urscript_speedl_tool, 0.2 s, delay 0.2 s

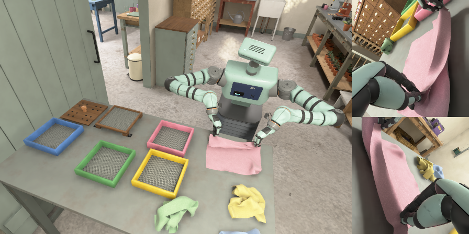R 255 790 830, -4 99 -12, 36 -10 -93, 0, tips 9 35 105, 15 38 104, 4 44 106. L 473 789 756, -4 99 -12, 85 10 52, 0, tips 16 -40 103, 17 -48 105, 4 -33 101. Base. Camera 858, 3 63 77, 100 -4 0

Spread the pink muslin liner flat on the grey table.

speedl(in_tool([0.045, -0.051, 0.056, 0.10, 0.08, 0.00]), a=5) # right
rq_move(255) # right
set_thumb([0.000, 0.000, 0.000]) # right
set_index([0.000, 0.000, 0.000]) # right
set_middle([0.000, 0.000, 0.000]) # right
speedl(in_tool([0.043, 0.053, 0.061, -0.10, 0.09, 0.00]), a=5) # left
rq_move(255) # left
set_thumb([0.000, 0.000, 0.000]) # left
set_index([0.000, 0.000, 0.000]) # left
set_middle([0.000, 0.000, 0.000]) # left
set_base([0.000, 0.000, 0.00])
